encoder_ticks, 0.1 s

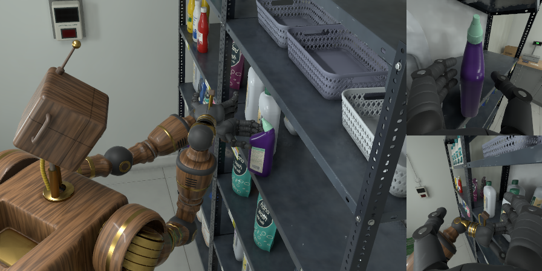R joints 51 -10 127 12 -90 83, 626 -126 279, 94 35 0, 35 -94 1, 109, tips 0 -65 145, 23 62 147, 0 62 147, -23 62 147. L joints 73 -22 29 -100 76 -167, 699 -242 122, -8 -100 0, -100 8 0, 65, tips 0 42 145, 23 -41 146, 0 -41 146, -23 -41 146. Torso joints 848. Camera -641 -837 1094, 72 43 -55, 53 -85 3
2623,1934,3498,2189,1025,2994,109,0,-65,145,23,62,147,0,62,147,-23,62,147,2879,1803,2380,915,2910,153,65,0,42,145,23,-41,146,0,-41,146,-23,-41,146,848

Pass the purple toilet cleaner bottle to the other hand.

2623,1940,3495,2192,1028,2997,109,0,-65,146,23,63,147,0,63,147,-23,62,147,2906,1793,2326,921,2887,125,53,0,37,145,23,-36,146,0,-36,146,-23,-36,146,848
